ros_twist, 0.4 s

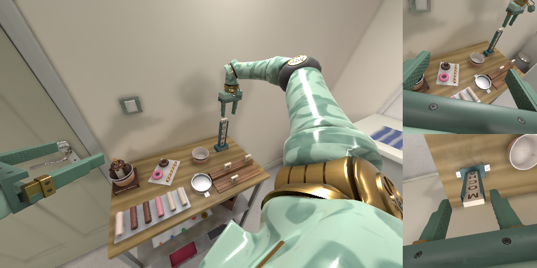R 445 -624 280, 0 -2 -100, 35 94 -2, 56. L 397 -23 440, 43 -84 -34, -89 -46 3, 110. Base. Camera 103 -63 616, 56 -58 -59, -72 -69 0

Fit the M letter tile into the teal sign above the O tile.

right_twist: {linear: {x: -0.159, y: 0.061, z: 0.040}, angular: {x: 0.02, y: 0.00, z: -0.02}}
right_gripper: {position: 0.056}
left_twist: {linear: {x: 0.000, y: 0.000, z: 0.000}, angular: {x: 0.00, y: 0.00, z: 0.00}}
left_gripper: {position: 0.110}
cmd_vel: {linear: {x: 0.000, y: 0.000}, angular: {z: 0.000}}
